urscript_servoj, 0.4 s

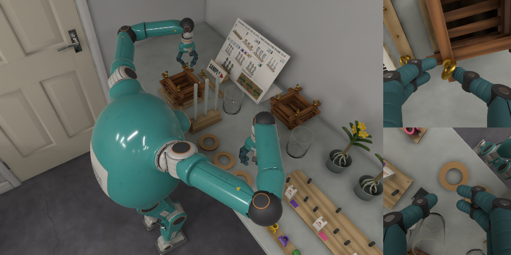R joints 95 102 -68 134 112 -89 -80, 305 -313 206, -1 -1 -100, -70 71 0, 25, tips 0 -22 146, 12 21 147, -12 20 146. L joints 61 83 -40 100 -88 98 -165, 444 396 139, -1 0 -100, -96 29 0, 25, tips 0 15 142, 12 -22 146, -12 -31 146. Torso joints 475. Base. Camera -232 -705 1178, 34 53 -78, 85 -53 1
servoj([1.6580, 1.7802, -1.1916, 2.3369, 1.9480, -1.5605, -1.4011]) # right
rq_move(203) # right
set_thumb([0.000, -0.022, 0.146]) # right
set_index([0.012, 0.021, 0.147]) # right
set_middle([-0.012, 0.020, 0.146]) # right
servoj([1.0640, 1.4411, -0.6949, 1.7447, -1.5331, 1.7027, -2.8800]) # left
rq_move(205) # left
set_thumb([0.000, 0.015, 0.142]) # left
set_index([0.012, -0.022, 0.146]) # left
set_middle([-0.012, -0.031, 0.146]) # left
set_torso([0.475])
set_base([0.000, 0.000, 0.0000])

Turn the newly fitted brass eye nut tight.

rq_move(204) # right
set_thumb([0.000, -0.021, 0.146]) # right
set_middle([-0.012, 0.021, 0.146]) # right
rq_move(162) # left
set_thumb([0.000, 0.032, 0.146]) # left
set_index([0.012, -0.031, 0.147]) # left
set_base([0.000, 0.000, 0.0003])
